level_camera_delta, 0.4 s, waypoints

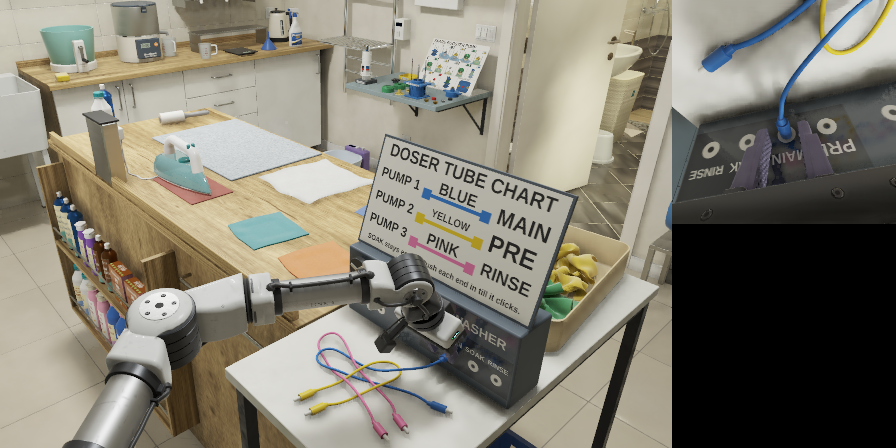R 193 664 806, 37 87 33, -66 0 75, 30. Camera 736, 0 45 89, 100 0 0

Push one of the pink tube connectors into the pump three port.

R465469466500536499500
